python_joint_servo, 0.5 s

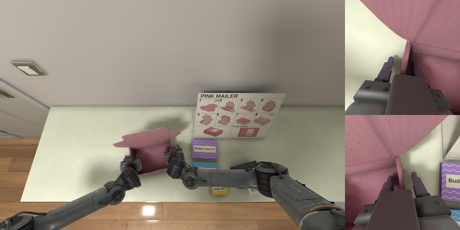R joints 20 21 -88 85 32 -63 59, 381 -49 30, 56 -5 -82, -1 -100 5, 50. L joints 26 39 -95 94 21 -58 77, 381 180 26, 57 8 -82, 4 -100 -7, 50. Torso joints 719. Base. Head -12 68. Camera 216 -12 927, 37 -8 -92, -21 -98 0
right.servo_j([0.347, 0.363, -1.538, 1.481, 0.555, -1.100, 1.030])
right.gripper.move(0.050)
left.servo_j([0.461, 0.686, -1.660, 1.636, 0.370, -1.009, 1.336])
left.gripper.move(0.050)
torso.move(0.719)
base.move(0.000, 0.000, 0.000)
head.move(-0.208, 1.179)

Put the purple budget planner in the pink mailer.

right.servo_j([0.144, 0.527, -1.078, 1.759, -0.111, -0.936, 1.241])
left.servo_j([0.450, 0.908, -1.442, 1.846, -0.155, -0.720, 1.620])
torso.move(0.720)
